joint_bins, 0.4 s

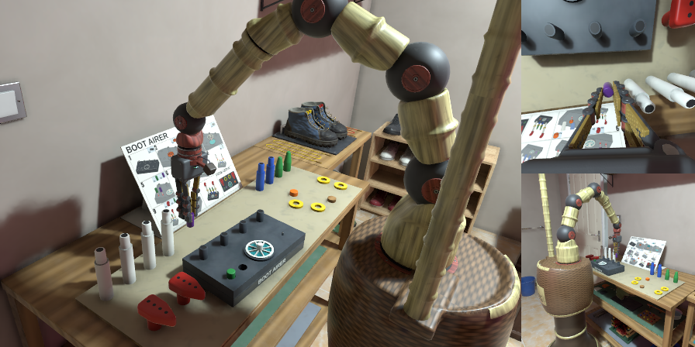R joints -14 22 31 85 2 40 14, 612 156 125, 0 2 -100, 3 100 2, 20. Torso joints 252. Camera -84 816 741, 51 -73 -45, -80 -60 6

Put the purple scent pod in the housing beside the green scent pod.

113 86 137 171 129 118 142 17 128
